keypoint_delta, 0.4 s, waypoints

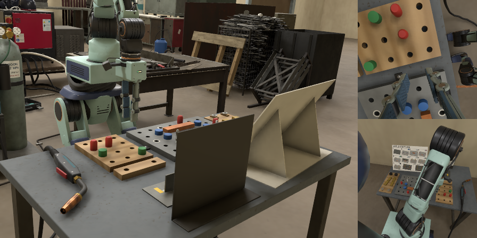R -142 373 1192, 1 100 0, -67 0 74, 36. Base. Camera 488, 2 31 95, 100 -7 0

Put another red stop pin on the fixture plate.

R446513436498501498498501498 B500500500
